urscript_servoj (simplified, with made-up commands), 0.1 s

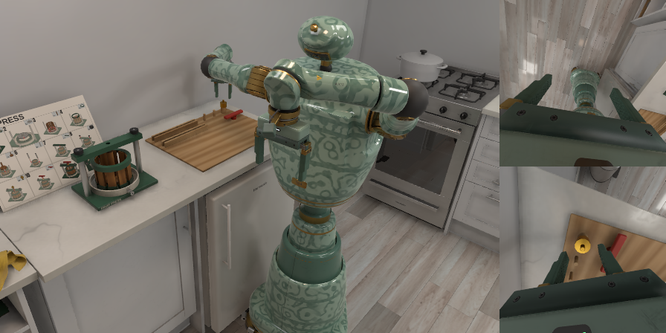R joints 124 98 66 57 60 101 -31, -263 -700 103, 0 -1 -100, -43 90 -1, 56. L joints 130 23 -107 73 163 -121 89, 504 145 379, 0 0 -100, 0 -100 0, 110. Torso joints 395. Base. Camera 1223 599 894, -68 -52 -52, -61 79 2
right: servoj([2.1577, 1.7132, 1.1481, 0.9872, 1.0439, 1.7653, -0.5395])
right: rq_move(126)
left: servoj([2.2708, 0.4015, -1.8612, 1.2817, 2.8475, -2.1158, 1.5618])
left: rq_move(0)
set_torso([0.395])
set_base([0.000, 0.000, 0.0000])

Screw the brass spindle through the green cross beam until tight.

right: servoj([2.1991, 1.7279, 1.1663, 0.9675, 1.0525, 1.6899, -0.4974])
set_base([0.000, 0.000, 0.0001])
